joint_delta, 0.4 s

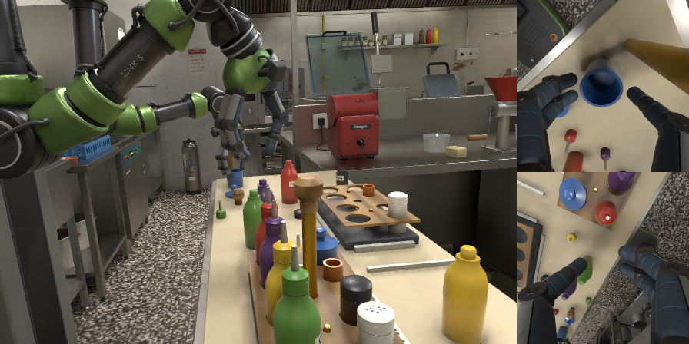R joints 6 -8 137 22 -94 153, 418 -218 1142, 0 0 -100, -88 -48 0, 38, tips 0 -28 145, 12 27 147, -12 26 146. L joints 24 -13 113 -16 -63 -155, 401 392 978, -1 0 -100, 69 72 0, 60, tips 0 39 145, 12 -38 146, -12 -38 147. Torso joints 813. Base. Camera 367 -790 1238, 9 97 -23, 99 -11 -5

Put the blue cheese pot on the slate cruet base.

R500500501500500500500t500500500i500500500m500500501 L499499483496517506499t500497500i500503500m500503500 B500500500
